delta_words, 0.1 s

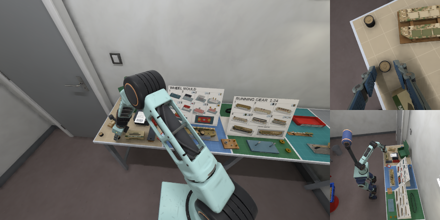R -341 707 427, -41 91 11, 26 0 97, 45. Base. Head 6 46. Camera 746, 0 72 70, 100 0 0

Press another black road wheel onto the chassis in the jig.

R down 12 away 1 tipaway 0 B500500500
